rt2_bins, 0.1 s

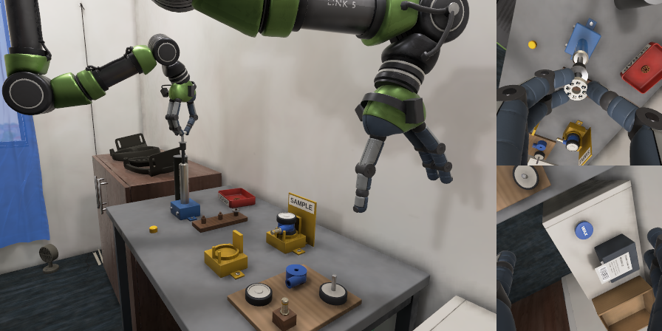R 705 -327 240, 24 -3 -97, 97 1 24, 126, tips 0 -75 146, 12 74 147, -12 74 147. L 434 268 274, -4 -3 -100, 78 62 -5, 13, tips 0 15 144, 12 -13 146, -12 -16 147. Base. Camera 354 -679 366, 29 93 -21, 96 -29 1

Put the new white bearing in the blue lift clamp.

0 128 128 128 128 128 128 0 128 128 128 128 128 128 128 128 128 128 128 126 128 128 128 255 128 128 128 128 128 128 128 128 128 128 128 128
